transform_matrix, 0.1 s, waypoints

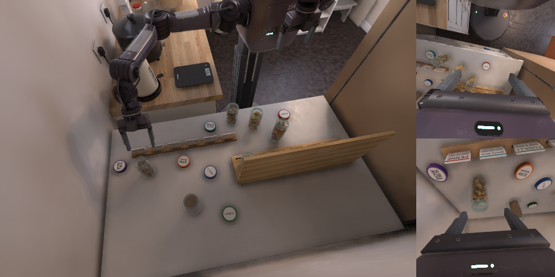R 466 -720 175, 60 -8 -80, 14 99 1, 86. L 305 -37 350, 0 0 -100, 0 100 0, 110. Base. Camera 901 -541 862, -49 11 -87, 28 96 -4
right matrix: -0.789 0.139 0.598 0.466 0.114 0.990 -0.080 -0.720 -0.604 0.006 -0.797 0.175; gripper: 0.086
left matrix: -1.000 0.000 -0.001 0.305 0.000 1.000 0.002 -0.037 0.001 0.002 -1.000 0.350; gripper: 0.110
base: 0.000 0.000 0.000

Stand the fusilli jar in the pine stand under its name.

right matrix: -0.784 0.146 0.604 0.457 0.115 0.989 -0.089 -0.743 -0.610 0.000 -0.792 0.163
left matrix: -1.000 0.000 -0.001 0.306 0.000 1.000 0.001 -0.037 0.001 0.001 -1.000 0.350
